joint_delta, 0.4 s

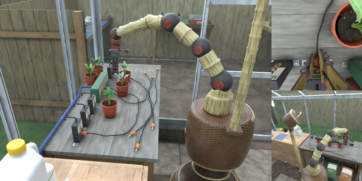R joints 23 39 9 64 2 66 -27, 724 -290 53, 5 0 -100, -6 100 0, 13. Torso joints 60. Base. Camera 344 1241 691, 13 -88 -45, -99 -15 0

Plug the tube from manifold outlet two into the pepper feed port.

R501497501503502498498514 B500500500
